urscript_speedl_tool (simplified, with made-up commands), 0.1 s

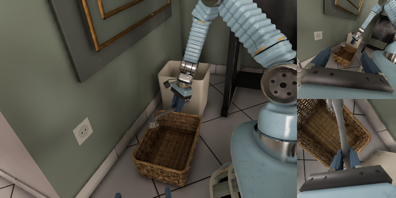R 56 631 806, -30 95 -5, -52 -12 85, 24. L -64 412 231, 0 13 99, 100 -6 1, 94. Camera 837, -7 57 82, 99 13 0

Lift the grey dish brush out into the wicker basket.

right: speedl(in_tool([0.081, -0.088, 0.190, 0.20, 0.15, -0.60]), a=5)
right: rq_move(254)
left: speedl(in_tool([0.000, 0.000, 0.000, 0.00, 0.00, 0.00]), a=5)
left: rq_move(0)
